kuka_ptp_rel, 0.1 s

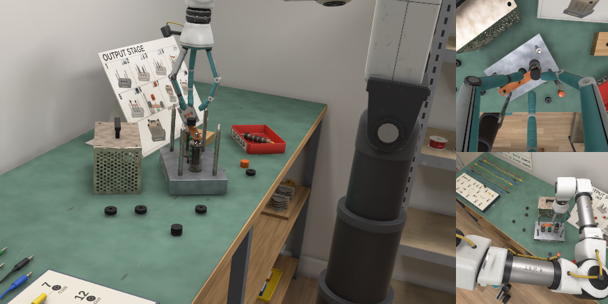R joints 54 61 -62 99 -108 88 -25, 475 -301 183, 0 0 -100, -51 -86 0, 35, tips 0 -24 199, 20 12 200, -21 12 199. Torso joints 541. Base. Camera 8 906 560, 27 -89 -36, -94 -32 9

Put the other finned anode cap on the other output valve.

PTP_REL {A1 -0.07, A2 -1.79, A3 -0.01, A4 1.98, A5 -0.77, A6 1.17, A7 7.05}
GRIP(35.7)
